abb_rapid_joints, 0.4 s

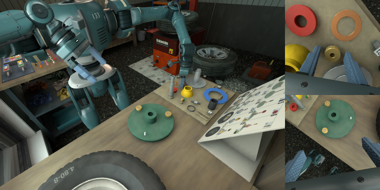R joints 101 45 -77 140 -92 74 -132, 327 -50 291, 33 43 -84, 78 -63 -1, 110. L joints 96 80 -122 110 -99 65 67, 361 408 31, 0 0 -100, -58 81 0, 46. Torso joints 435. Base. Camera 767 -158 526, -63 41 -66, 59 80 -6
T_ROB_R: MoveAbsJ [101.3,45.2,-76.6,140.0,-91.7,74.4,-131.8], vmax, fine, tool0;
T_ROB_R: g_MoveTo 110.0;
T_ROB_L: MoveAbsJ [96.1,80.4,-122.1,110.2,-98.7,65.4,67.0], vmax, fine, tool0;
T_ROB_L: g_MoveTo 46.0;
Set_torso [435.4];
Set_base [0.0,0.0,0.0];

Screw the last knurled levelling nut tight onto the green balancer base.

T_ROB_L: MoveAbsJ [96.2,80.3,-122.1,110.1,-98.7,65.4,67.0], vmax, fine, tool0;
T_ROB_L: g_MoveTo 25.0;
Set_base [-0.2,0.1,0.0];
